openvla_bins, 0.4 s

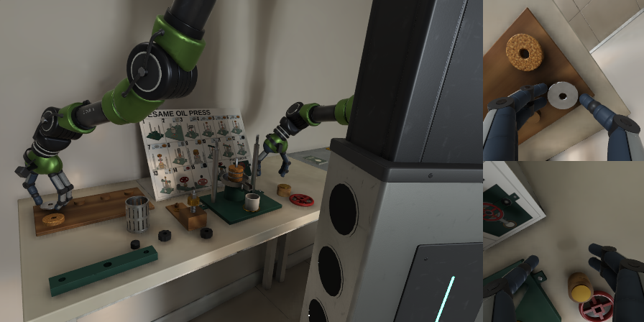R 111 42 1066, -11 89 44, 96 -1 27, 76, tips 0 -47 146, 12 46 147, -12 46 147. L -531 111 777, -8 95 31, -99 -11 10, 49, tips 0 33 146, 12 -32 147, -12 -33 147. Base. Camera 1242, 8 -95 -31

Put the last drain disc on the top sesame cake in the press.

128 128 128 128 128 128 154 128 128 128 128 128 128 128 128 128 128 130 129 128 128 128 52 128 122 126 128 132 127 128 132 127 128 128 128
